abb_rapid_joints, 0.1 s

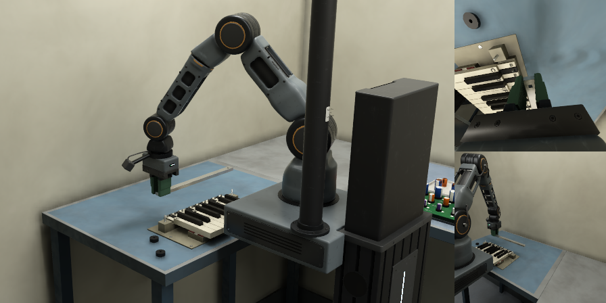R joints -24 33 113 -2 34 117, 445 165 97, 1 -2 -100, 100 -2 1, 18. Torso joints 589. Base. Camera -786 1279 735, 63 -71 -30, -75 -67 2
MoveAbsJ [-23.7,33.2,113.1,-2.0,33.7,116.7], vmax, fine, tool0;
g_MoveTo 17.8;
Set_torso [589.0];
Set_base [0.0,0.0,0.0];

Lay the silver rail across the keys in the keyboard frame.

MoveAbsJ [-30.1,32.4,117.4,-3.3,30.7,123.4], vmax, fine, tool0;
g_MoveTo 0.1;
